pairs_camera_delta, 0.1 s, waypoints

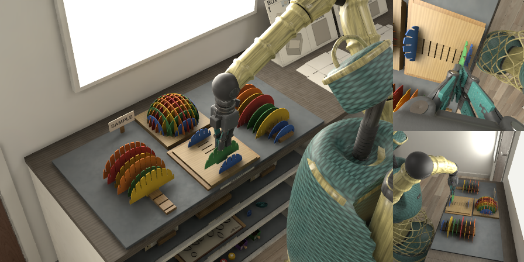R 89 39 1685, 0 75 67, 64 52 -57, 2. Base. Camera 2063, 0 -74 -67

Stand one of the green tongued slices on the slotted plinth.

position x=+12 y=-4 z=+10 rotation rx=+0.4 ry=+0.4 rz=-0.5 grip=-2
